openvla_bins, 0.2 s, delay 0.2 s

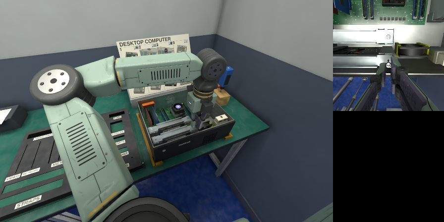R 117 49 532, -1 72 69, 93 -25 27, 8. Base. Camera 514, 0 -72 -69

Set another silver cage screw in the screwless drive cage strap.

128 132 131 128 128 128 0 128 128 128
